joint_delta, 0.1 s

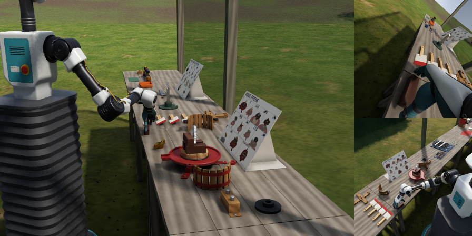R joints -1 37 98 52 -61 -22, 430 -370 36, -2 4 -100, 91 41 0, 96, tips 15 -15 122, 21 109 123, 4 109 124, -12 110 120, -28 106 101. Torso joints 438. Base. Camera -1452 -1264 684, 90 34 -28, 35 -94 -1

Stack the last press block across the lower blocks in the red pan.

R500498495500503495500t500500500i500500500m500500500r500500500l500500500 B500500500
